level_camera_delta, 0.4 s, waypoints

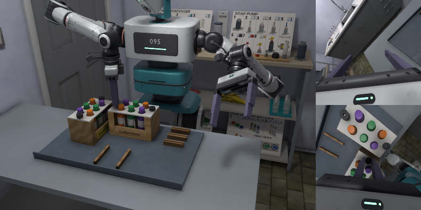R -189 559 1157, 1 100 0, -8 0 100, 23. L 216 487 862, -26 57 -78, -61 53 59, 128. Base. Camera 1541, -1 45 89, 100 2 0

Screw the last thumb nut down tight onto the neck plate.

R500500500500510500515 L500500500 B500500500
